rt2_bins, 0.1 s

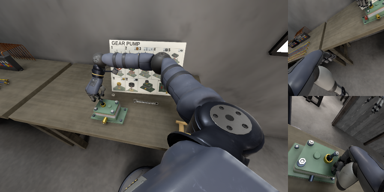R 558 -120 960, -1 0 -100, -39 92 0, 0, tips 21 44 80, 18 44 123, 6 43 74, -10 40 66, -22 38 59. L 399 396 1096, 0 0 -100, -87 50 0, 96, tips 15 12 123, 21 -106 124, 4 -106 125, -13 -107 122, -28 -104 102. Base. Head -42 48. Camera 107 -56 1416, 50 -45 -74, -67 -74 0

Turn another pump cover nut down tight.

0 133 127 128 128 128 128 255 128 128 128 128 128 128 128 128 128 128 128 128 128 128 128 128 128 128 128 128 128 0 128 128 128 128 128 128 128 128 128 128 128 128 128 128 128 128 128 128 128 128
